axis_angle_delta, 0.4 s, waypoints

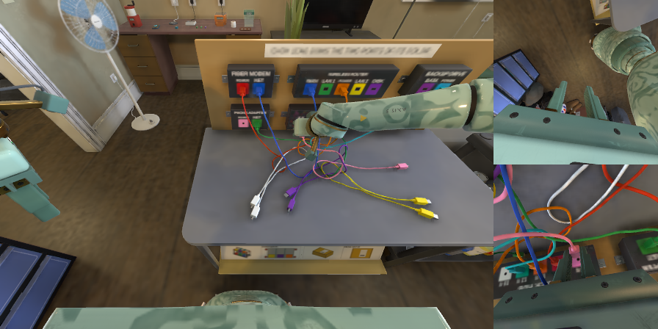R 619 -198 77, 66 0 -75, 1 100 0, 16. L 272 317 233, -17 12 -98, -58 -81 0, 34. Base. Head 0 51. Camera 154 0 476, 63 0 -78, 0 -100 0

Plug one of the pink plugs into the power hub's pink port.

right position: 0.1 -0.2 -0.1; rotation: -0.13 -0.18 -0.97 0.1; gripper: 0.0
left position: 0.0 0.0 0.0
base: 0.0 0.0 0.0
head: 0.1 0.0
